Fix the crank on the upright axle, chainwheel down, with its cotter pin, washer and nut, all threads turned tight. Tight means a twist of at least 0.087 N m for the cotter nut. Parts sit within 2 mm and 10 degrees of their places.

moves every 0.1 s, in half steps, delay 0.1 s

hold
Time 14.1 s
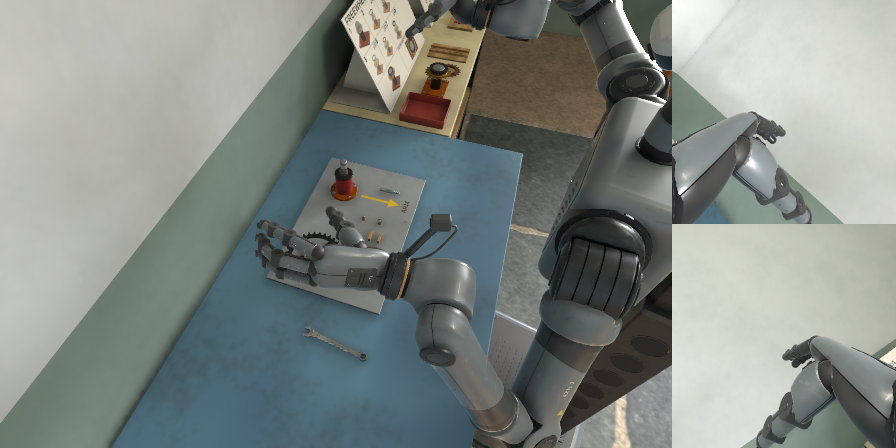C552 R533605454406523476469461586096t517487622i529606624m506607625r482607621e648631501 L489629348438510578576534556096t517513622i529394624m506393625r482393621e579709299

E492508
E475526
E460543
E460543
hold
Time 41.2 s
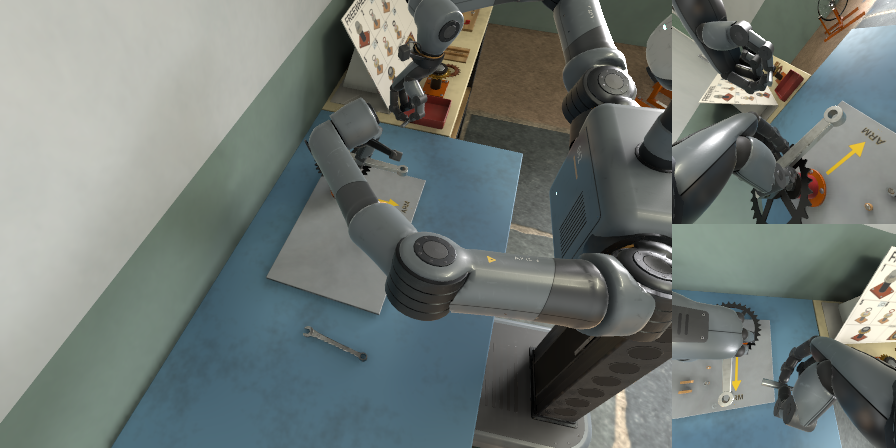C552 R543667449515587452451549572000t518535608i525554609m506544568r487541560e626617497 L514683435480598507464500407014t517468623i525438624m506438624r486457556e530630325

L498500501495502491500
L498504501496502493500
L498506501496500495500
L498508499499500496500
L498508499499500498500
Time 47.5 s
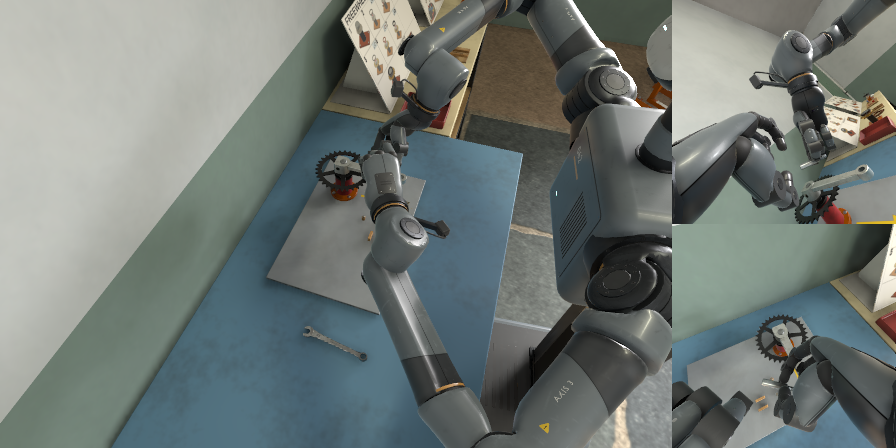C552 R527674418475575438463551577000t517535608i525554609m506544568r487541560e607616494 L521665406482564575508577436015t517476607i526432609m506456575r487460567e554666272

R500500500m500500501 L496510495526486495500t500506500i500501500
Rr500500501 L490520524512494497500t500500501i500501500
L489522536504498499500t500497500
L490520532t500496500
L495512518t500497499i500504499
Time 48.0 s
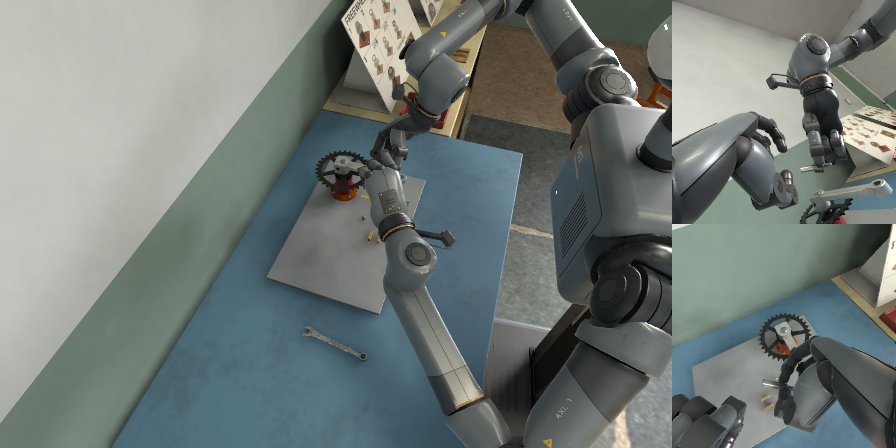C552 R526675418473574438463552577000t517535608i525554609m506544568r487541560e606616494 L520667407476550583517587453013t517475608i526435609m506456575r487460567e566689278

Lt500493497i499508497m500500497r500500498
Lt500501500i500501500m500501500r500499500
L500500500t500501501i500496502m500500501r500500501
Lr500500501
Li500497501
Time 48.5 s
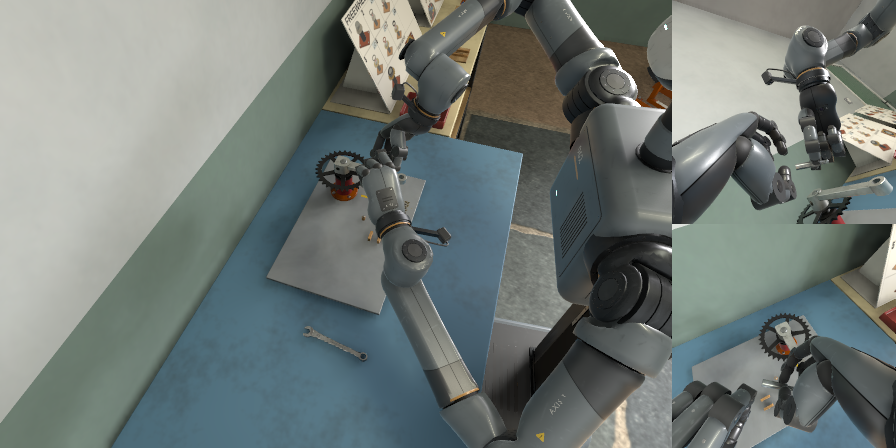C552 R526675417473574438463552577000t517535608i525554609m506544568r487541561e606616494 L520669410476549583516587453008t517472607i525438608m506457574r487460566e565690280

hold
L500500500
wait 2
L501506510500498500500t500499500i500501500
L501512518501496502500
L500514523501494502500
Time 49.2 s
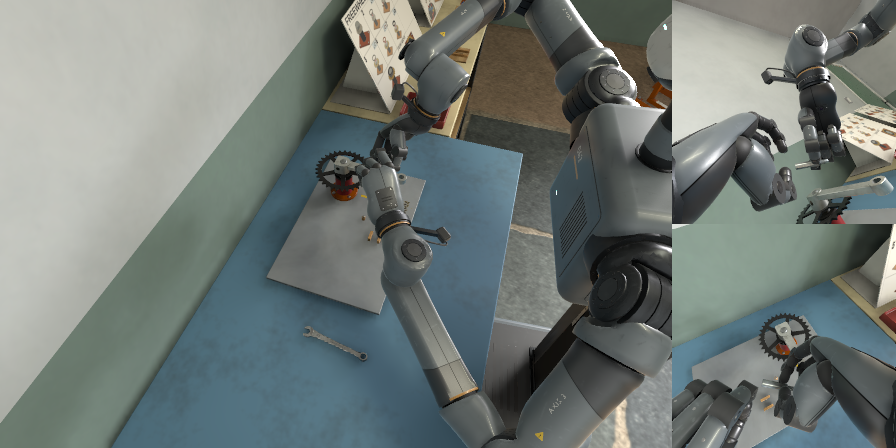C552 R526675417473574438463552577000t517535608i525554609m506544568r487541561e606616494 L519669411475549583517587453010t517472608i526435609m506456575r487460567e565690281

L500514523501494502500
L500512516
L499508511
hold
R500500500 L501500502
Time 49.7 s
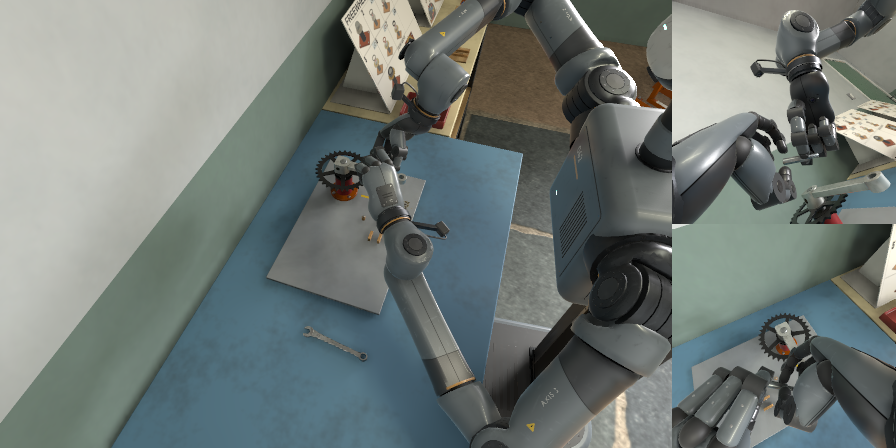C552 R526675418473574438463552577000t517535608i525554609m506544568r487541561e606616494 L519673415472549583517587454009t517471608i525436609m506456575r487460567e564694285

hold
hold
L500498500
L499498498
L499498498
hold
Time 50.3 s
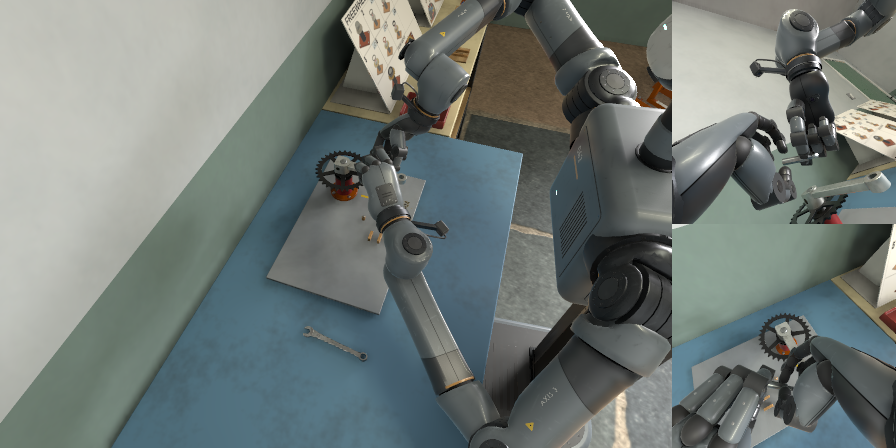C552 R526675418473574438463552577000t517535608i525554609m506544568r487541561e606616494 L519672416472549583517587454009t517471608i525436609m506456575r487460567e564694286

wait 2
Lt500496500i500505500
hold
Li500505500
Li500506500
Lt500498500i500505500
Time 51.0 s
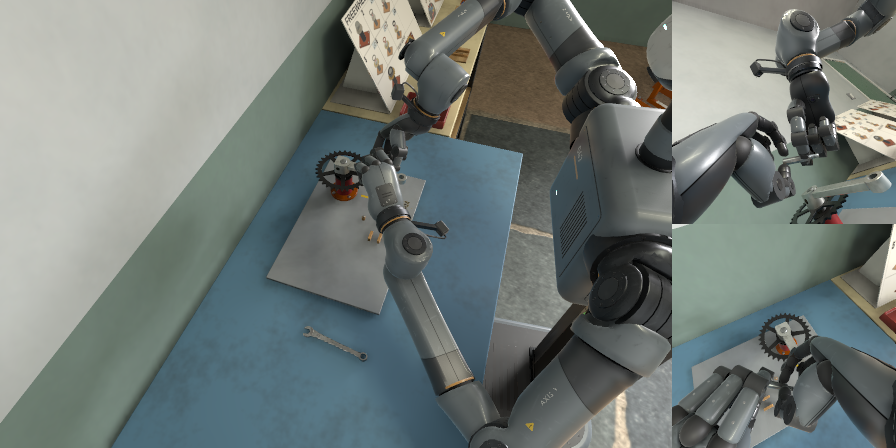C552 R526675418473574438463552577000t517535608i525554609m506544568r487541561e606616494 L519672416472549583517587454003t517468608i525441609m506456575r487460567e564694285

Lt500497500i500506500
Lt500496500i500505500
Lt500499499i500502499
Lt501495497i500505496m500500497r500500498
Rt502503499m500500501 Lt501491495i499509493r500500497
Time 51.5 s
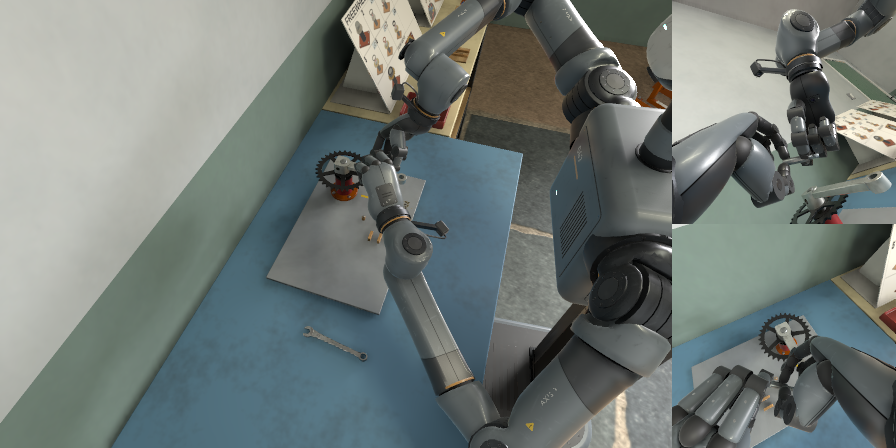C552 R526675418473574438463552577000t517535608i525554609m506544568r487541561e606616494 L519672416472549583517587454000t517466608i524446610m506456575r487460567e564694285

Lt501490494i499509493m500500497r500500497
Lt501489495i499510494m500500497r500500497
Lm500500497r500500497
Lt502490496m500500497r500500497
Lm500500497r500500497
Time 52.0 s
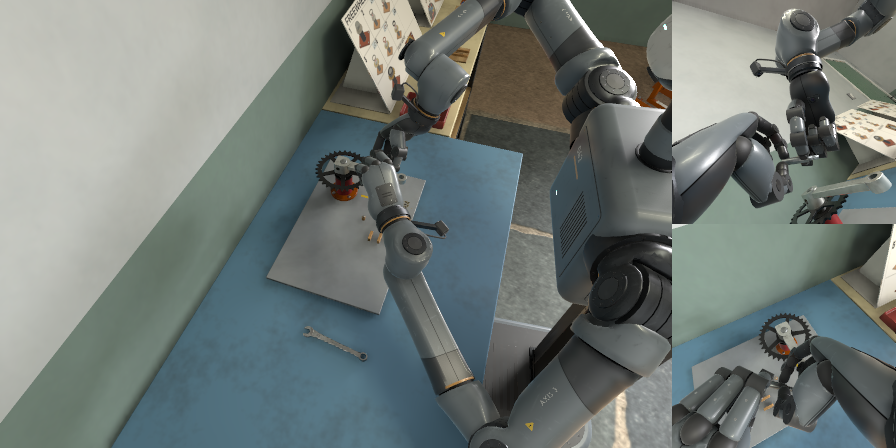C552 R526675417473574438463552577000t518534608i525554609m506544569r487541561e606616494 L519672416472549583517587454000t516464607i524447609m506456570r487460562e564694286

Lt501495498i499505497m500500499r500500499
Lt500501500i500501500m500500502r500500502
Li500499500
L502500499t500502500i500498500
Lt500502499i500498499
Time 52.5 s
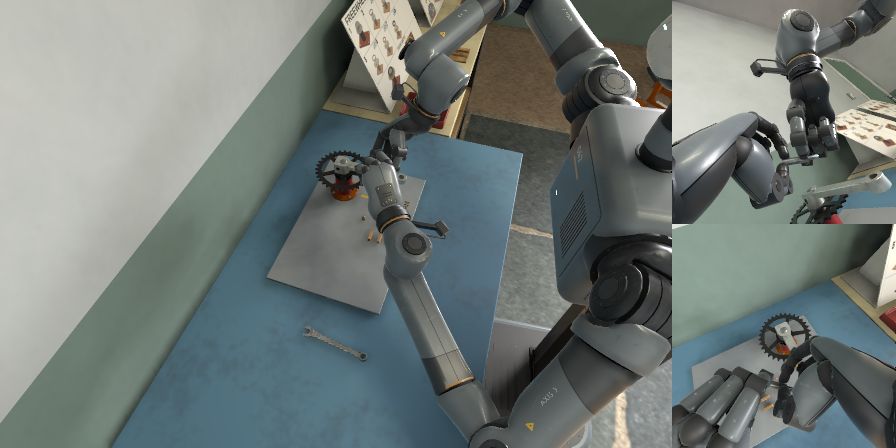C552 R526675418473574438463552577000t518534608i525554609m506544569r487541561e606616494 L519672416472549583517587454000t516466607i525446609m506456570r487460562e564694285

Lt500503500i500498500
Lt501505500i501493500m500500502r500500502
Lt501502500m500500503r500500503
Lt501501500m500500503r500500503
Li500498500m500500502r500500502
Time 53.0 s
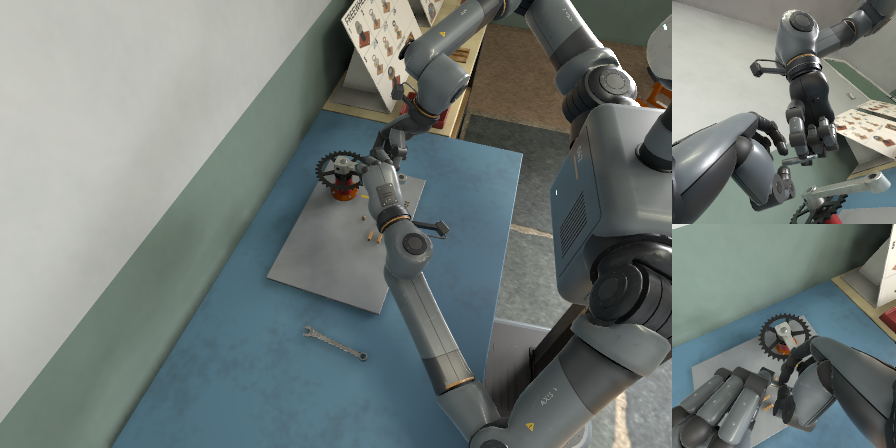C552 R526675418473574438463552577000t518534608i525554609m506544569r487541561e606616494 L519672416472549583517587454006t517470607i525439609m506456573r487460564e564694285

Lm500500502r500500502
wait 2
L503500497497500503500
L507500494495500505500
L505500495
Rt499503499i500498499
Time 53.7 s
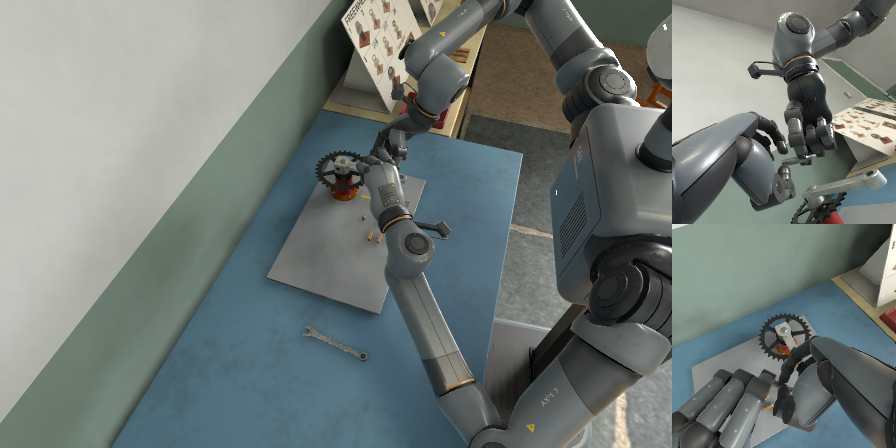C552 R526675418473574438463552577000t518534608i525554609m506544569r487541561e606616494 L520672415471550582515587453007t517470607i525438609m506456575r487460567e563692284

hold
hold
L497500503498508499500
L493498504496512499500
L495498504496510499500
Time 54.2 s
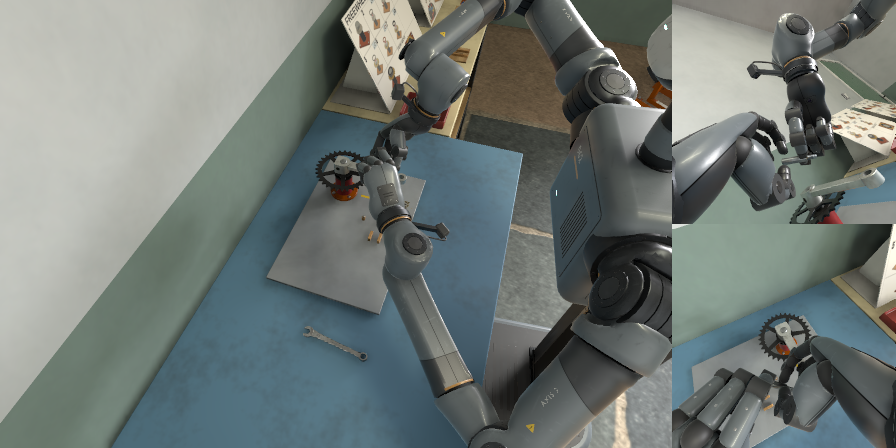C552 R526675418473574438463552577000t517535608i525554609m506544569r487541561e606616494 L520673415474551582514586451007t517470607i525438609m506456575r487460567e563691284

hold
hold
L500498500
hold
L499500498
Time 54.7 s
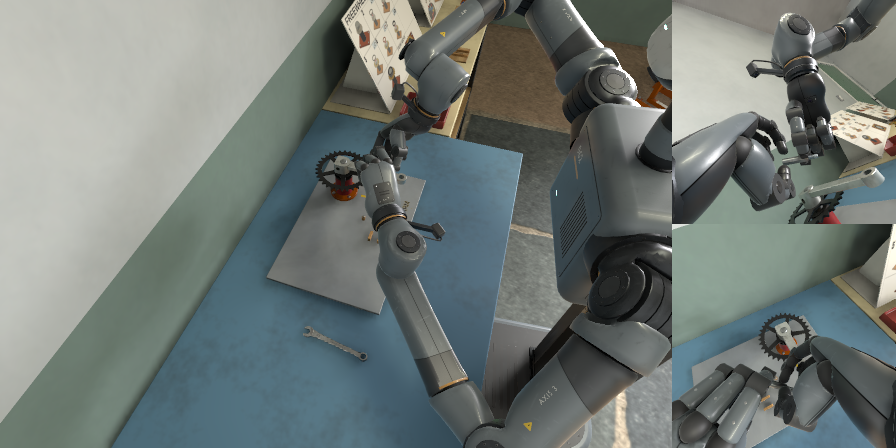C552 R526675418473574438463552577000t517535608i525554609m506544569r487541561e606616494 L519672415476552582513585449007t517470607i525438609m506456575r487460567e560689284

L501500498t500497500i500503500
Lt500495501i499505500
hold
Lt500497500i499505500
Lt500497500i499505500
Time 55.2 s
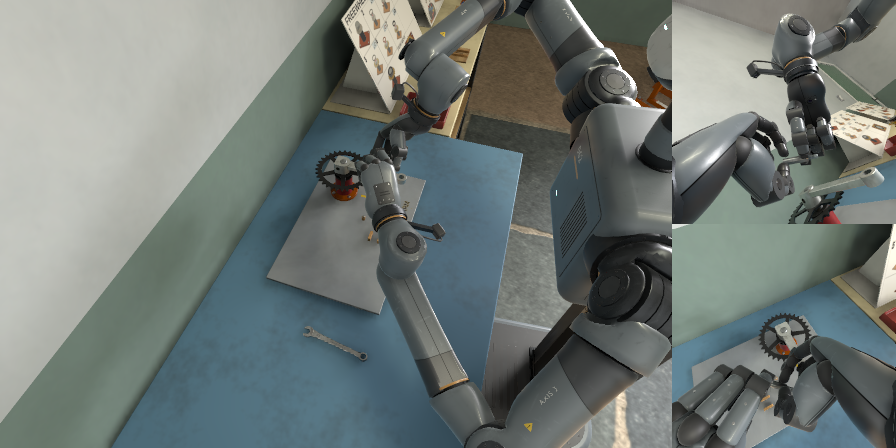C552 R526675418473574438463552577000t517535608i525554609m506544569r487541561e606616494 L519672415476552582513585449000t517466608i525442609m506456575r487460567e561689284

Lt500497500i499505500
Lt500500499i500501500
Lt501498498i500504497m500500499r500500499
Lt501494496i499507495m500500497r500500497
Lt501490495i499510493
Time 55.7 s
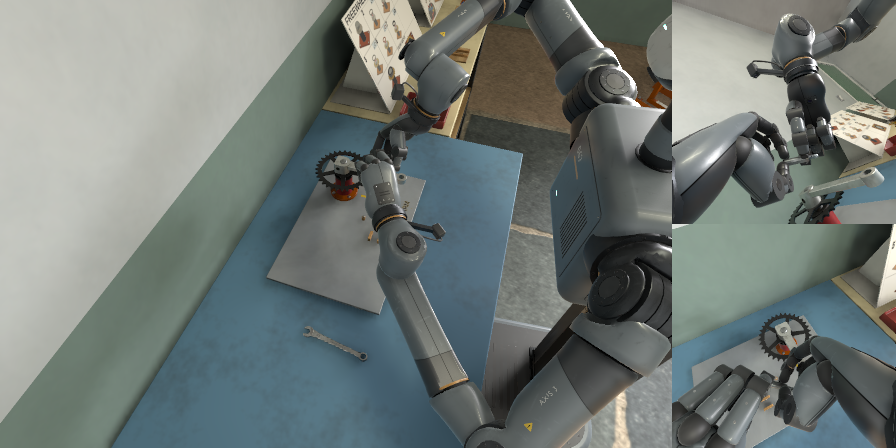C552 R526675418473574438463552577000t517535608i525555609m506544569r487541561e606616494 L519672415476552582513585449000t517464607i525446609m506456574r487460566e561689284

Lm500500497r500500497
Lt501490495i499511493m500500497r500500497
Lm500500497r500500497
Lm500500497r500500497
Lm500500497r500500497
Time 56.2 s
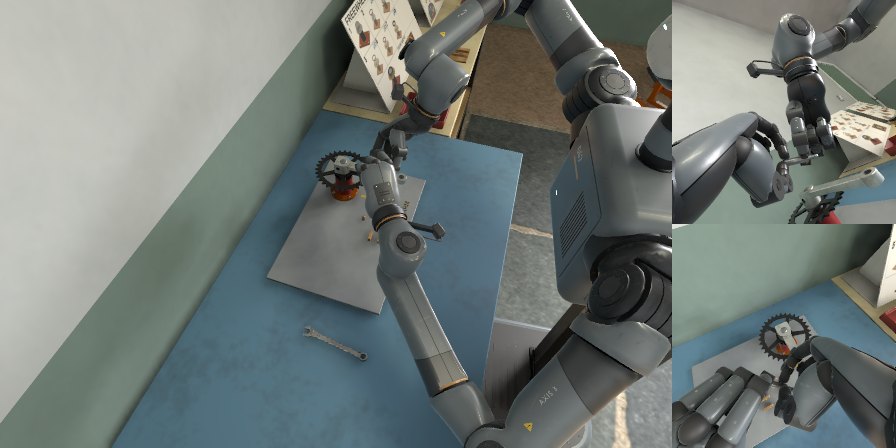C552 R526675418473574438463552577000t517535608i525555609m506544569r487541561e606616494 L519672415476552582513585449000t517464607i525446609m506456570r487460562e561689284

Rt501502499
Rt500501500i500499500 Lm500500497r500499498
Rt500499500i500501500
Rt500498500i500502500 Lt502490496m500500497r500499498
Rt500497500i500503500
Rt500496500i501506500m500500501r500500501
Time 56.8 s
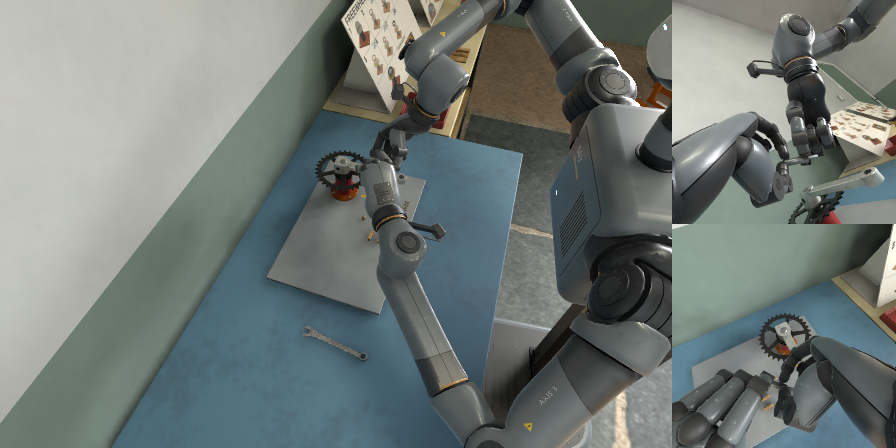C552 R526675418473574438463552577000t517534608i525556609m506544569r487541561e606616494 L519672415476552582513585449000t517464607i525446609m506456564r487459557e561689284

Rt500495500i501507500m500500503r500499503 Lm500499499r500499499
Rt500497500m500500504r500499505
Rm500500504
Rm500500503r500500503
hold
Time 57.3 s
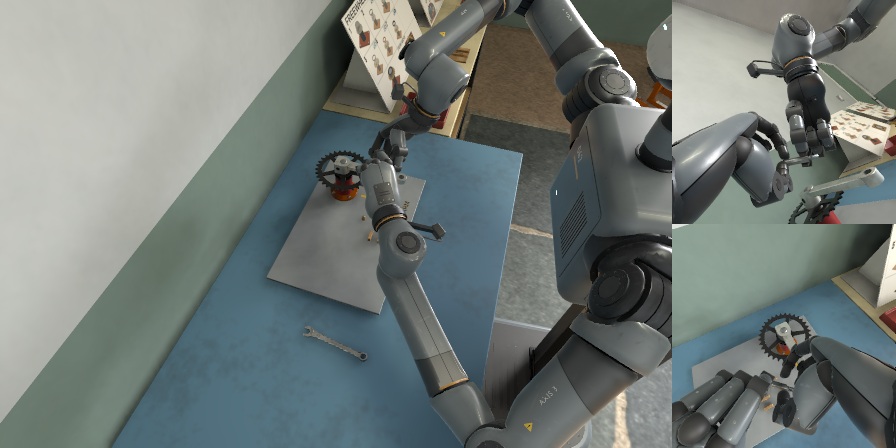C552 R526675418473574438463552577008t517529608i525563609m506544573r487540565e606616494 L519672415476552582513585449000t517464607i525446610m506455563r486458556e561689284

hold
R505490509t500498500i500502500
R509478518
R510472522
R510474520
R505484511
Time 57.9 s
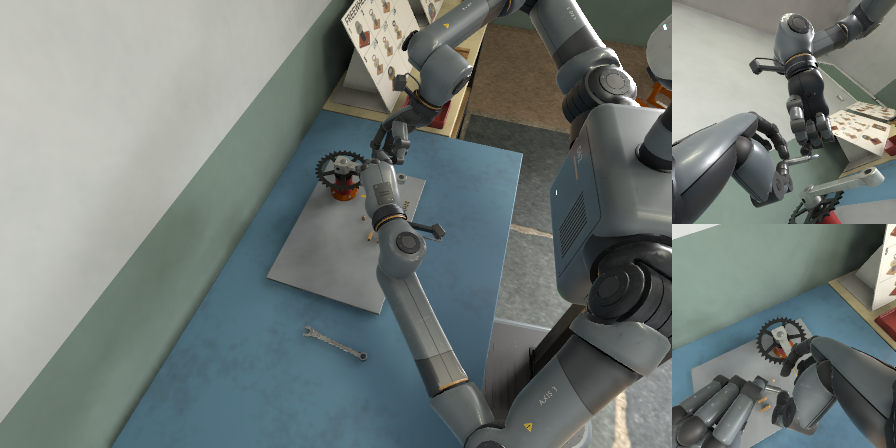C552 R527672420473574438463552577010t517528608i526565609m506544575r487540566e610616495 L519672415476552582513585449000t517464607i525446610m506455563r486458556e561689284

hold
R500500500
hold
R503498497502502499500e496490495
R516486475506508490500
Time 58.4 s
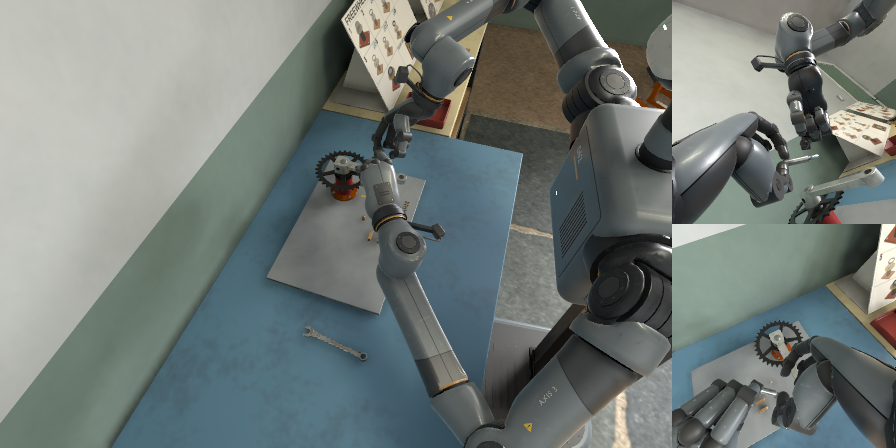C552 R528669422473574438463552577011t517527608i526565609m506544575r487540566e612616495 L519672415476552582513585449000t517464607i525446610m506455563r486458556e561689284

R534478449510514483500 L497496497499498498500
R553484438521522478500 L483484478495492489500
R567502440533530476500 L469472461490484478500
R570538462541534484500e406458428 L456464454485476467500
R565572486548534495500 L447464452481468460500
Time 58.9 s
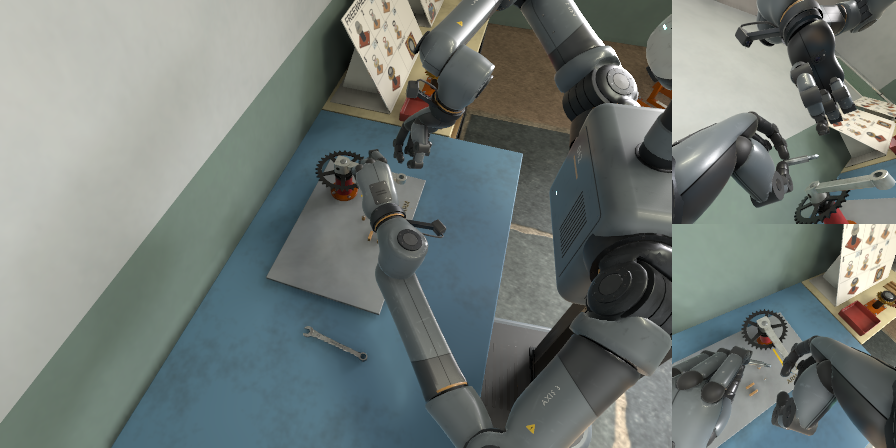C552 R539667412476585454484543589011t517527608i526565609m506544575r487540566e598608487 L516669411476557579523582447000t517464607i525446610m506455563r486458556e556677278

R550588509547528504500 L446472461478464458500e477316477
R532588520539522508500 L448484475478462456500e486354504
R512578515525514508500 L454498490477464454500
R493564506511506503500 L461508500477464454500
R485558500 L466520513475464455500
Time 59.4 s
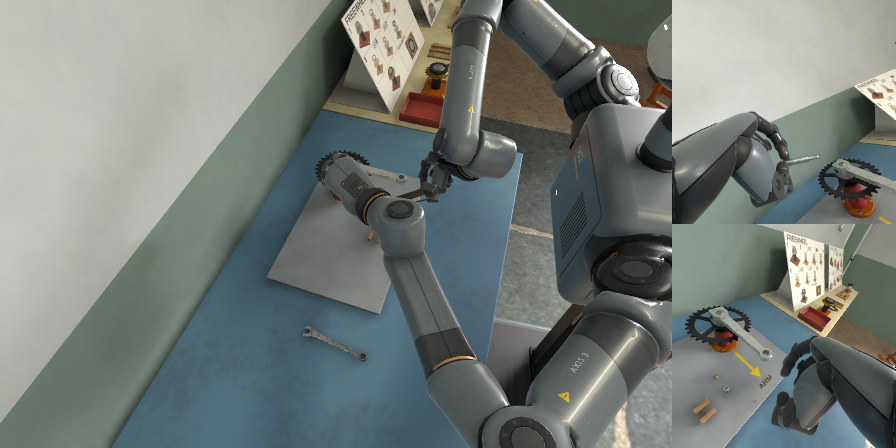C552 R550686414467594492505510599011t517527608i526565609m506544575r487540566e576606468 L503664401480576562564558449000t517464607i525446610m506455563r486458556e549635274

R483554498500500500500 L472528528476464457500
R481554499 L477540544476464457500
R481552499 L482550557478466456500
R483546498 L490560571479470460500
R487536499 L498564575482474465500e460502621
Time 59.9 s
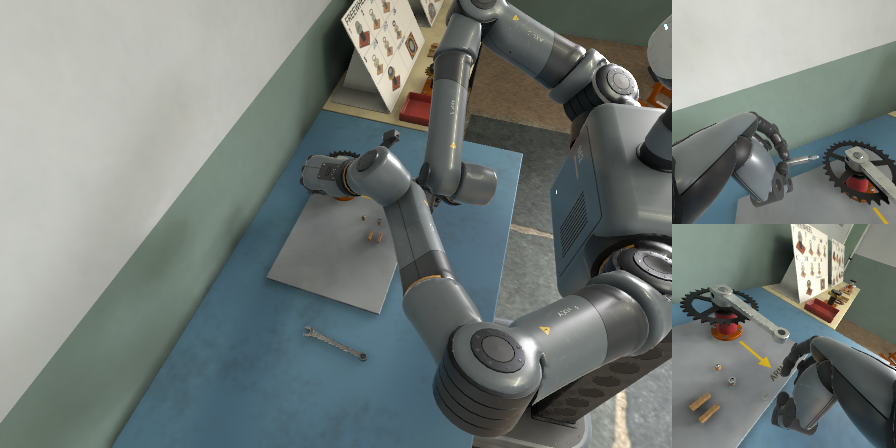C552 R545703414467594495507508599011t517527608i526565609m506544575r487540566e569615464 L494673408500592540595512472000t516464607i525446609m506455563r486458556e539622293

R494520500 L507554562488482478500e475506592
L509536541493492491500
R501498498 L507516519499498498500
hold
L501500502500500500500
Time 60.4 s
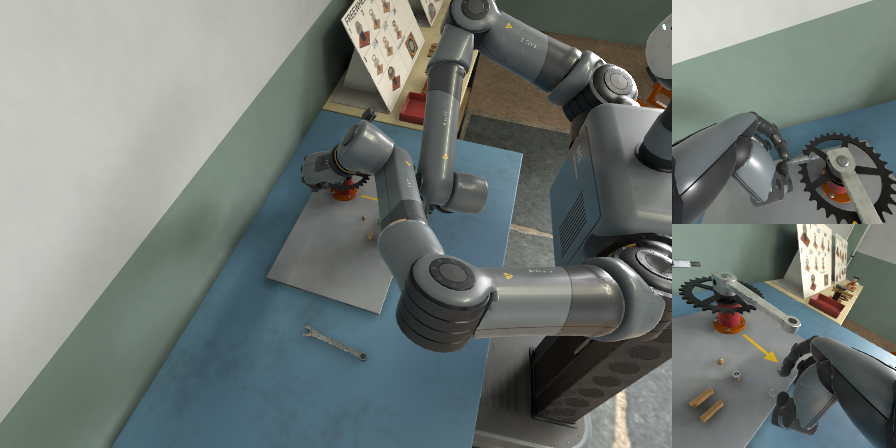C552 R543708414467594495507508599011t517527608i526565609m506544575r487540566e567618462 L495685420512594532599492486000t516464607i525446609m506455563r486458556e532624313

L501500502
hold
hold
hold
L501518502502500501500t503490496i499511492
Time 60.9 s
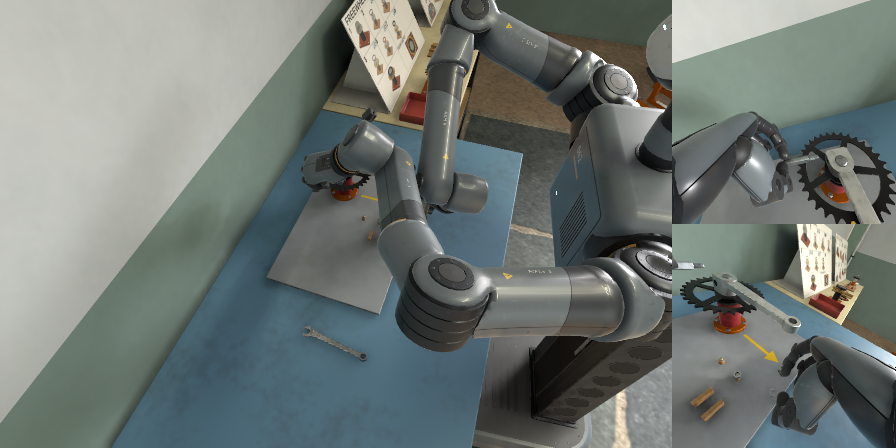C552 R543708413467594495507508599011t517527608i526565609m506544575r487540566e567618462 L495685421512594532599492486000t516464607i525446610m506455563r486458556e532624313

L502536508505500503500
L503534512
L503522512
L502510508501500502500
hold
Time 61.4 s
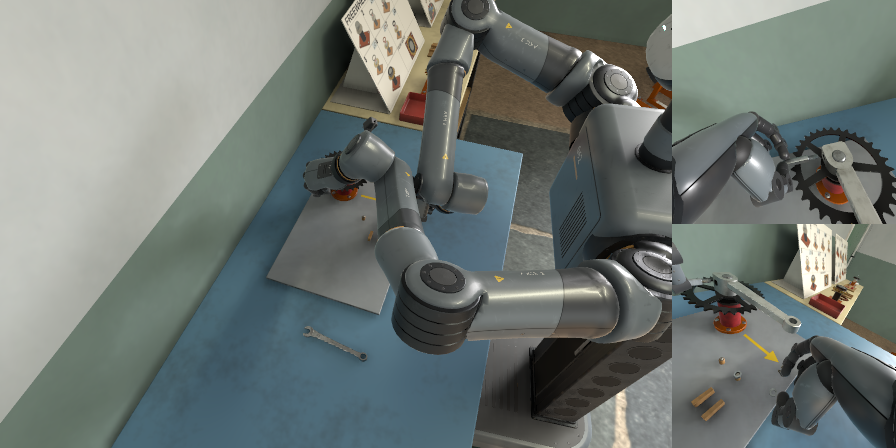C552 R543708413467594495507508599011t517527608i526565609m506544575r487540566e567618462 L495691423511593534599493486000t517464608i525446610m506455563r486458556e531628314

hold
L502500499
L502500501
L503500503
L502498506499500498500
L501498504
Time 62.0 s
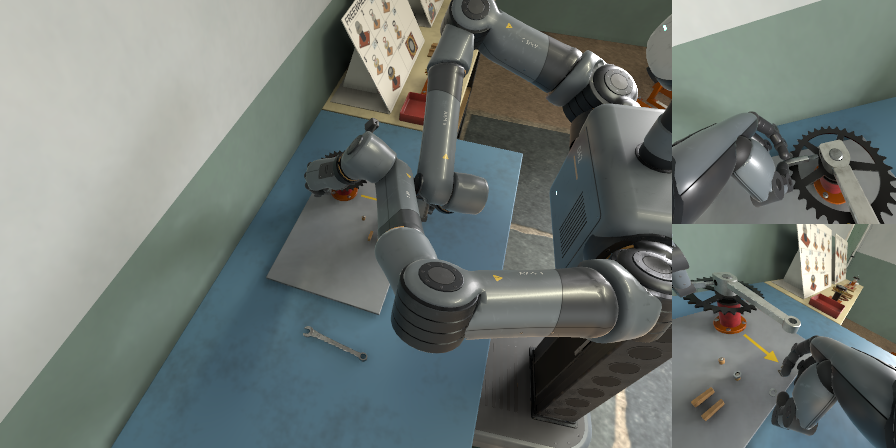C552 R543708413467594495507508599011t517527608i526565609m506544575r487540566e567618462 L495692423510593534599494486000t517464608i525446610m506455563r486458556e531629315

L503500503
L503500503
L501500504
L501498504
hold
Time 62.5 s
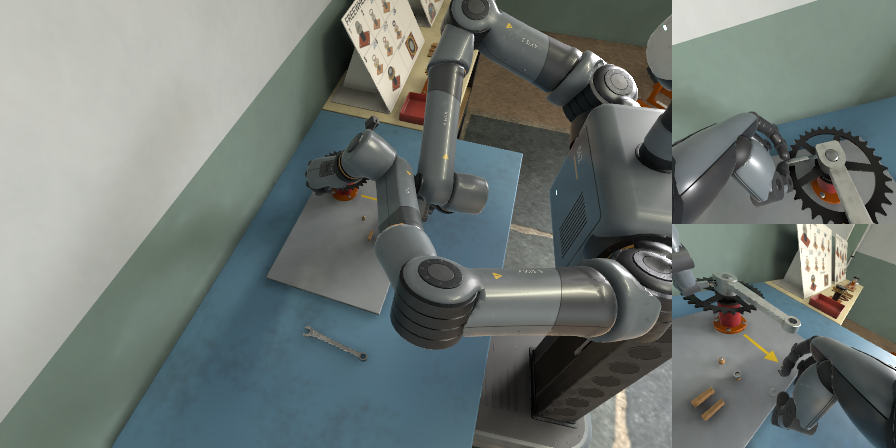C552 R543708413467594495507508599011t517527608i526565609m506544575r487540566e567618462 L496692424511593534599493486000t517464608i525446610m506455563r486458556e531629316

L501500502
hold
L500500500
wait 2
Le503480503
Le506466507
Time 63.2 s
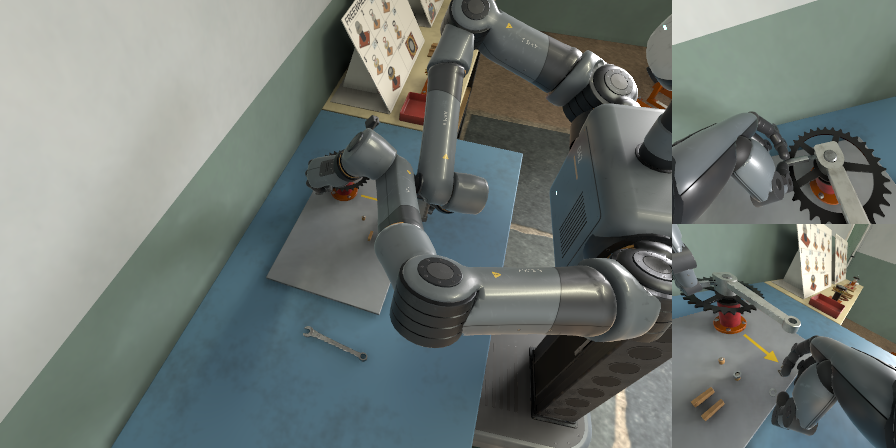C552 R543708413467594495507508599011t517527608i526565609m506544575r487540566e567618462 L496692425511593534599493486000t517464608i525446610m506455563r486458556e531629316

Le507464511
L503500503
L502500508
L503500510
L503500510
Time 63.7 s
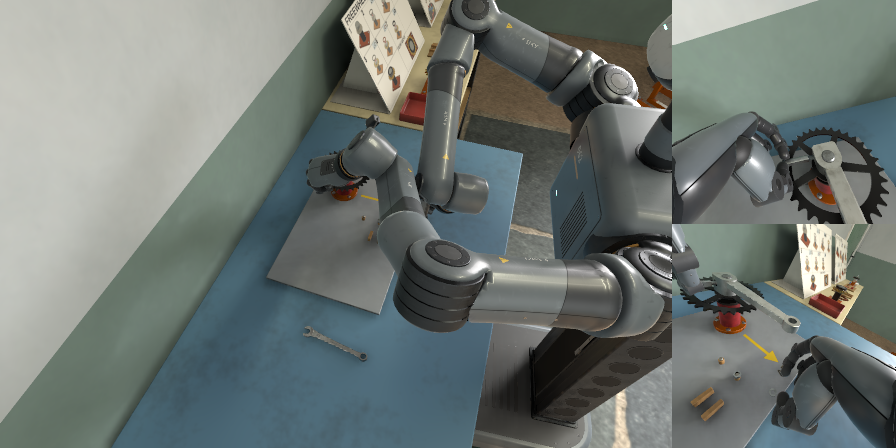C552 R543708413467594495507508599011t517527608i526565609m506544575r487540566e567618462 L496692426511593534599493486000t517464608i525446610m506455563r486458556e532623319

L505500509
L504500507
hold
L501500502
hold
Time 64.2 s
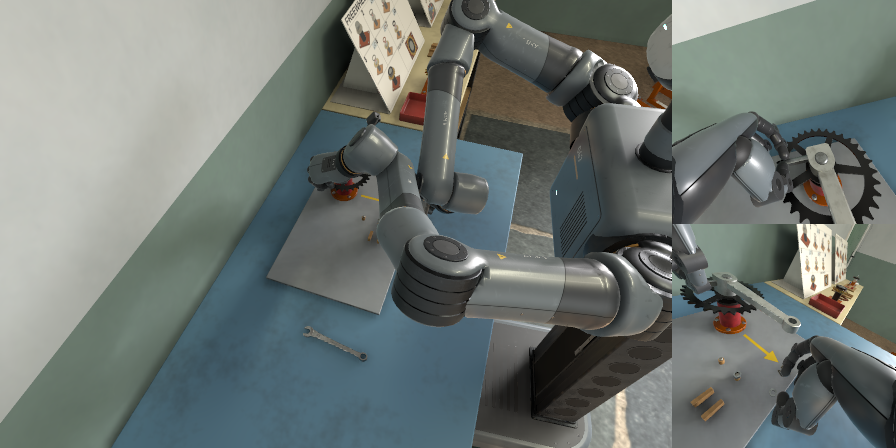C552 R543708413467594495507508599011t517527608i526565609m506544575r487540566e567618462 L497692428511593534599493486000t517464608i525446610m506455563r486458556e532623320

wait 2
Le504486505
Le509464512
L502498501e514452519
L502500501e517450522
L501500502e516460521
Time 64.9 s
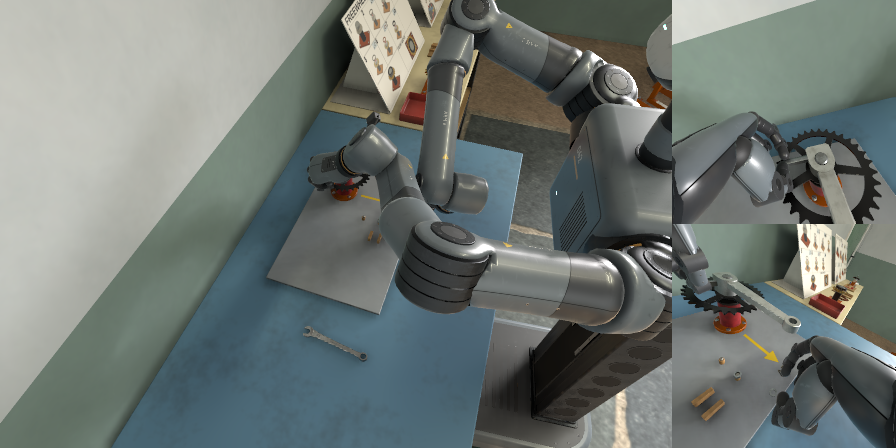C552 R543708413467594495507508599011t517527608i526565609m506544575r487540566e567618462 L497692428511593534599493486000t517464608i525446610m506455563r486458556e533617323

L501498504t504490495i499512491
L502498508
L502500508
L502500506
L501500504
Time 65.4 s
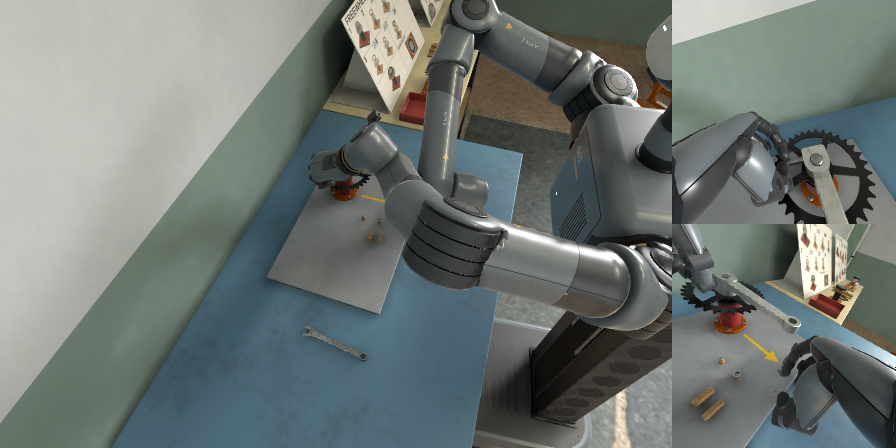C552 R543708413467594495507508599011t517527608i526565609m506544575r487540566e567618462 L497692429511593534599493486000t517464608i525446609m506455563r486458556e535612326

hold
hold
hold
L502500499e509478512
Le519460524
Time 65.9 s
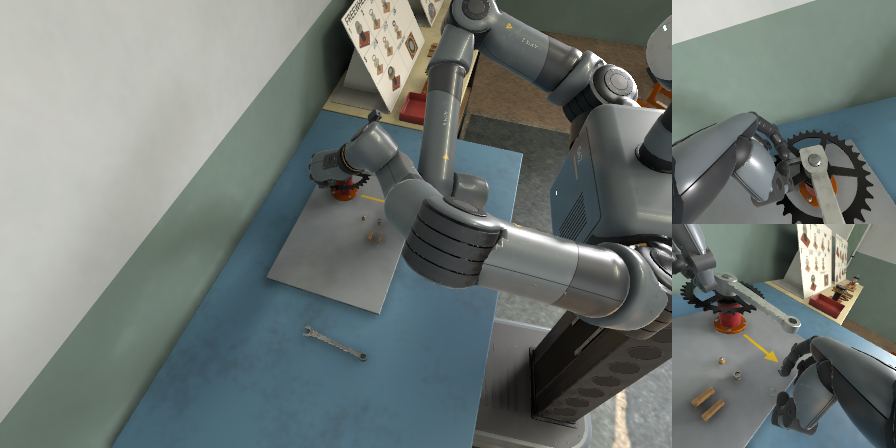C552 R543708413467594495507508599011t517527608i526565609m506544575r487540566e567618462 L497692430511593534599493486000t517464608i525446609m506455563r486458556e535612327

Le525454530
Le527456532
hold
L501500502e510486514
L501500504e505494511
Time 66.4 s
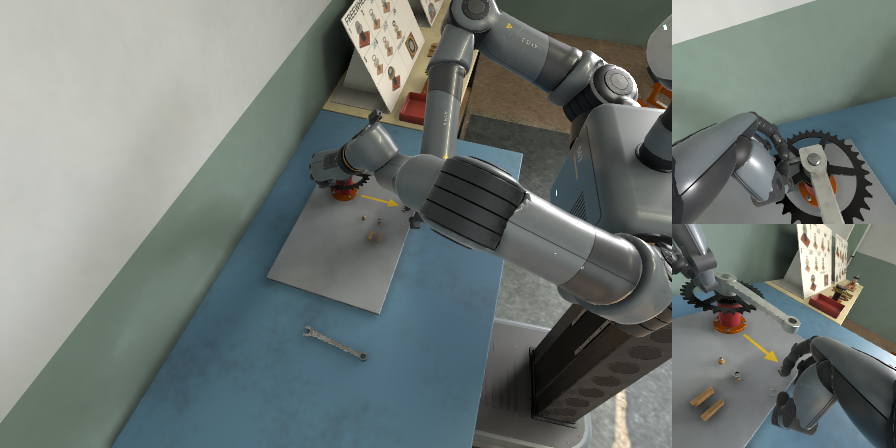C552 R543708413467594495507508599011t517527608i526565609m506544575r487540566e567618462 L498692430511593534599494486000t517464608i525446609m506455563r486458556e540603333

L502500506
L502500508
L502500508
L502500506
L501500504
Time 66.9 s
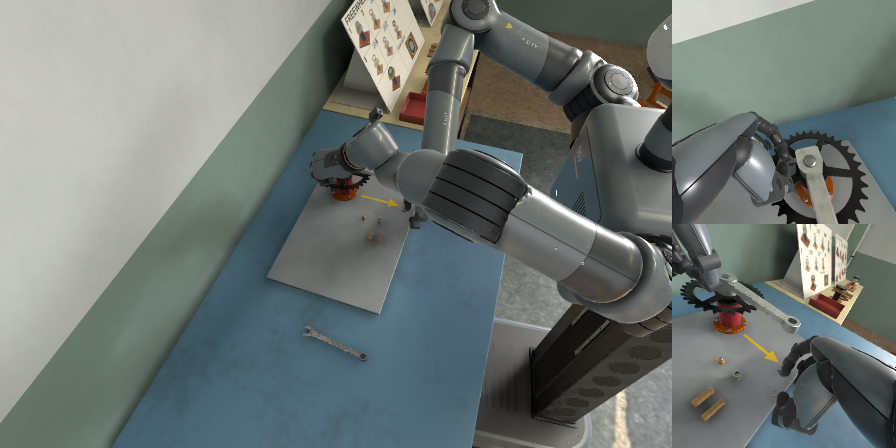C552 R543708413467594495507508599011t517527608i526565609m506544575r487540566e567618462 L498692431511593534599494486000t517464608i525446609m506455563r486458556e541602335

L503500503
hold
hold
L500500500t503491496
Lt502495498i500506496
Lt500501500i500499500
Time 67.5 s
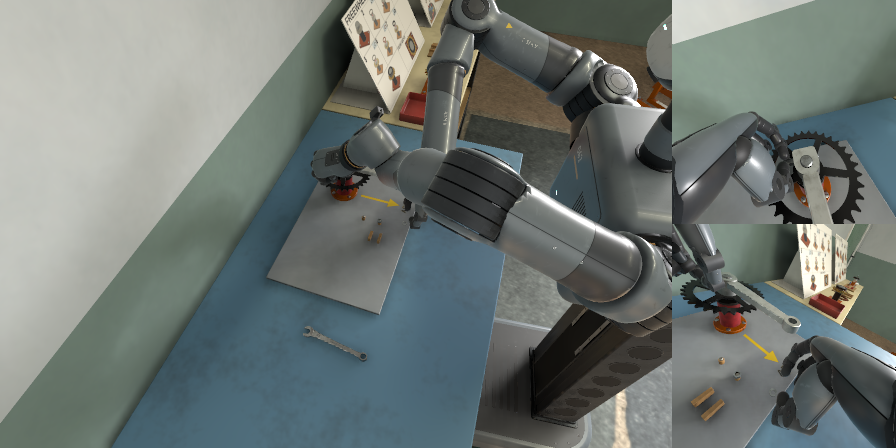C552 R543708413467594495507508599011t517527608i526565609m506544575r487540566e567618462 L498692432511593534599494486000t517464608i525446609m506455563r486458556e541602336

hold
Lt500502500i500498500
Lt500503500i500497500
Lt500504500i500495500m500500501r500500501
Lt500502500i500495500m500501505r500501505
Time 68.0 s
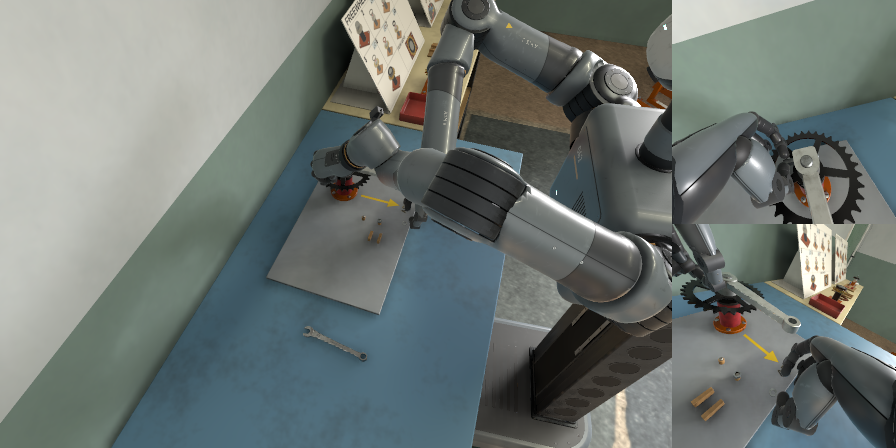C552 R543708413467594495507508599011t517527608i526565609m506544575r487540566e567618462 L498692432511593534599494486000t517466608i525444610m506455563r486458556e541602336

Lm500502507r500502508
Lm500502507r500502507
Lm500500506r500501505
Li500500499m500499505r500500503
hold
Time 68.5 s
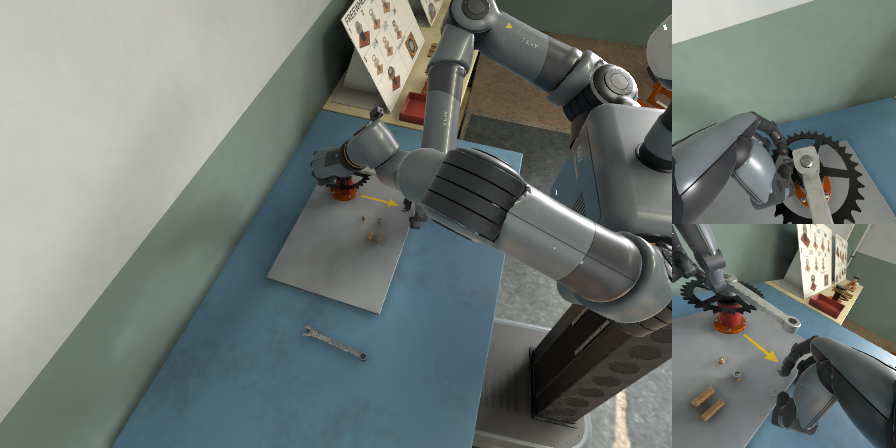C552 R543708413467594495507508599011t517527608i526565609m506544575r487540566e567618462 L498692432511593534599494486004t517468608i525439610m506457572r487460564e541602336

hold
hold
hold
Le521476523
Le539456543
Le550454553
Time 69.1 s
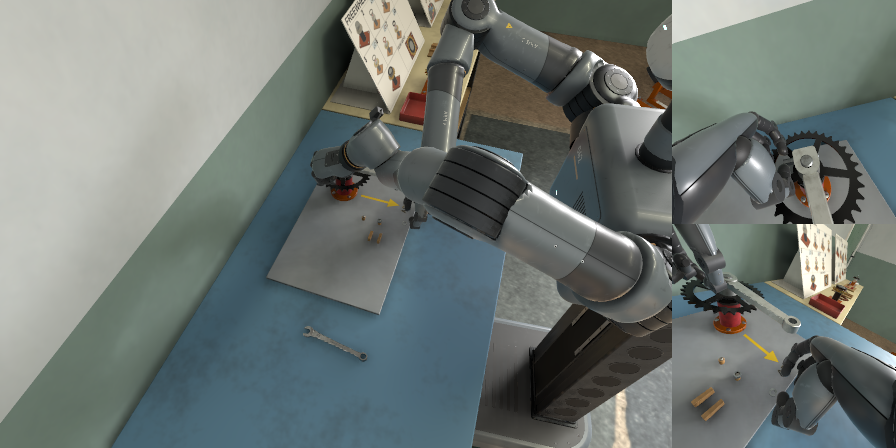C552 R543708413467594495507508599011t517527608i526565609m506544575r487540566e567618462 L498692432511593535599493486004t517468608i525439609m506456575r487460566e543600337

L502500499e550462553
Le550468553
Le546476547
L496500495
L495500491
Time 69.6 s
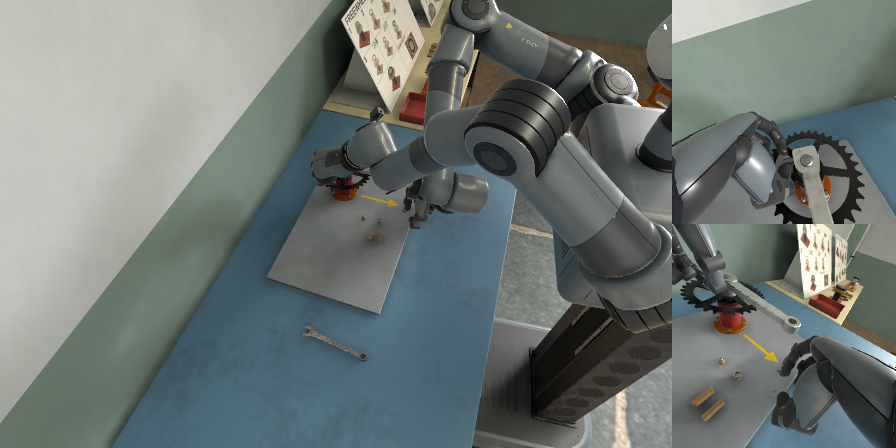C552 R543708413467594495507508599011t517527608i526565609m506544575r487540566e567618462 L498692432511593535599494486004t517468608i525439609m506456575r487460566e555591351

L496500486
L498500486
L503502489
L511504493
L513504494
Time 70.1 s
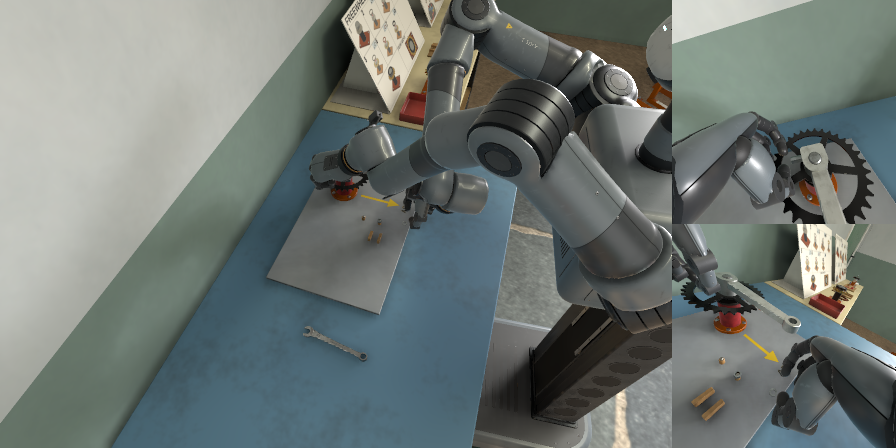C552 R543708413467594495507508599011t517527608i526565609m506544575r487540566e567618462 L498692429511593535599494486004t517468608i525439609m506456575r487460566e554590348

L513504494
L512504497
L509502502
L505502505
L504502507e508498512
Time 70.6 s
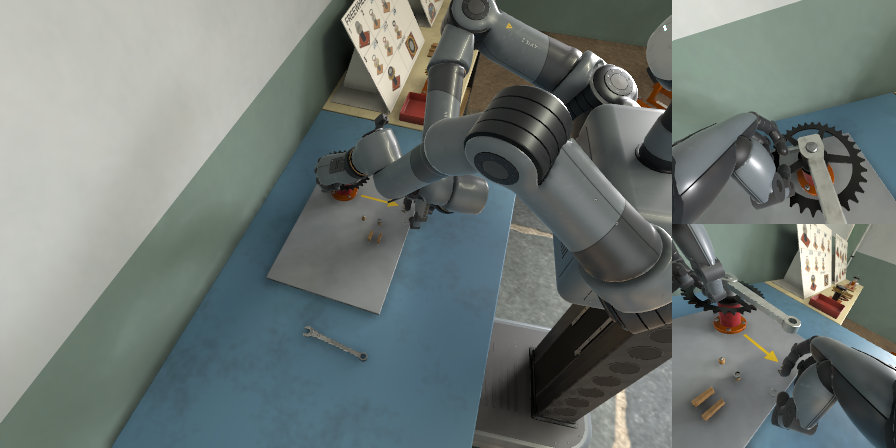C552 R543708413467594495507508599011t517527608i526565609m506544575r487540566e567618462 L501693428511593535599494486004t517468608i525439609m506456575r487460566e553590346

L502500508
L502498506500502500500
L502500506
L502500506500504500500
L502500506
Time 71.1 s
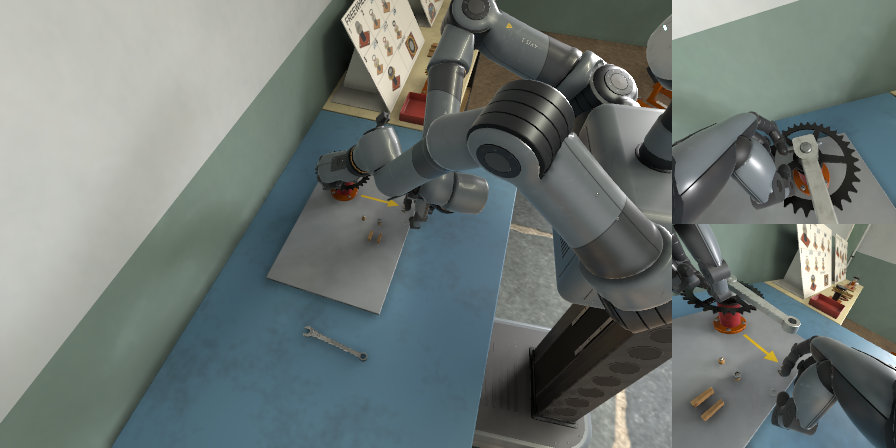C552 R543708413467594495507508599011t517527608i526565609m506544575r487540566e567618462 L502693430511593534599494485004t517468608i525439609m506456575r487460566e554590348

L501500504
L503500503
Li500500501
hold
R501500502 L503500503
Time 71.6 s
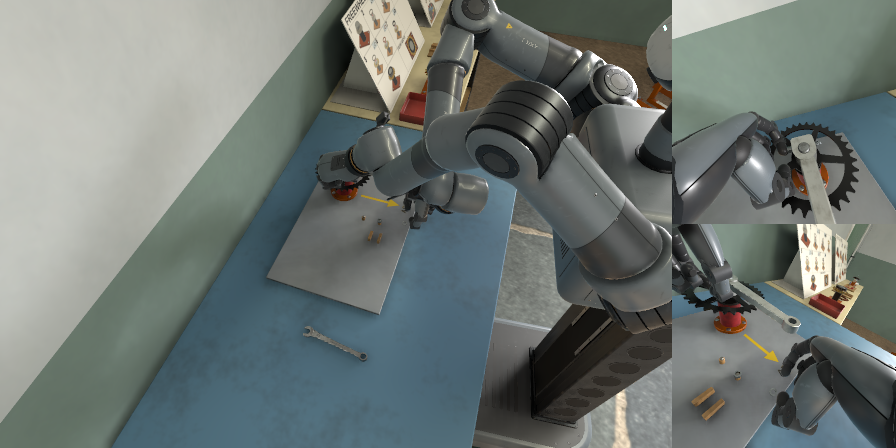C552 R543708413467594495507508599011t517527608i526565609m506544575r487540566e567618462 L502693431512593534598494484004t517468608i525440608m506456575r487460566e554590349

hold
hold
R500502500
R498504501
hold
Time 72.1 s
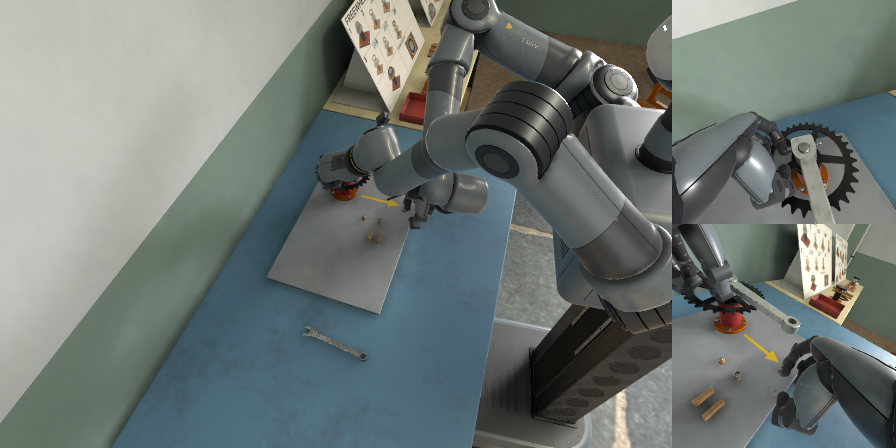C552 R543708413467594495507508599011t517527608i526565609m506544575r487540566e567618462 L502693431512593534598494484004t517468608i525440609m506456575r487460566e554590349

hold
hold
R496510499498484501500
R489518497497472503500
R491512498497478503500
